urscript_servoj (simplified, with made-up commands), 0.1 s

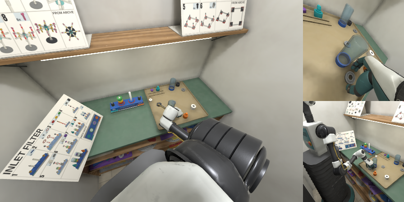R joints -21 26 111 -13 -87 89, 275 -442 26, 0 0 -100, 19 -98 0, 49, tips 15 15 124, 24 79 125, 6 79 126, -10 40 66, -21 39 60. Torso joints 441. Base. Head -38 50. Camera 50 -52 720, 51 -39 -77, -62 -79 0
servoj([-0.3645, 0.4513, 1.9289, -0.2267, -1.5150, 1.5606])
rq_move(125)
set_thumb([0.015, 0.015, 0.124])
set_index([0.024, 0.079, 0.125])
set_middle([0.006, 0.079, 0.126])
set_ring([-0.010, 0.040, 0.066])
set_little([-0.021, 0.039, 0.060])
set_torso([0.441])
set_base([0.000, 0.000, 0.0000])
set_head([-0.6641, 0.8724])

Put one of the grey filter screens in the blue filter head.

servoj([-0.3616, 0.4365, 1.9012, -0.2415, -1.4878, 1.5619])
set_thumb([0.015, 0.016, 0.124])
set_ring([-0.010, 0.041, 0.066])
set_little([-0.021, 0.039, 0.059])
set_base([0.000, 0.000, 0.0002])
